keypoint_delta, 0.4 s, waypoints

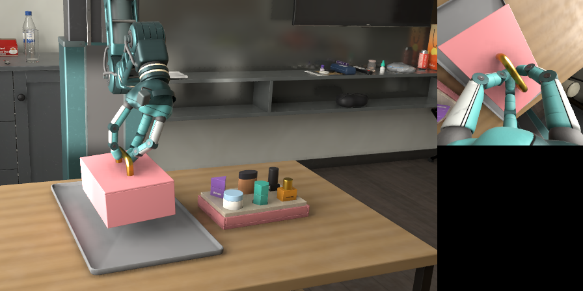R -161 367 1111, -34 91 -22, -79 -14 60, 5, tips 0 -6 151, 18 10 153, -5 3 147. Base. Camera 514, 1 29 96, 100 -5 0

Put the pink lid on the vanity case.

R511484510524501481485495501t500526481i463478470m525485477 B500500500
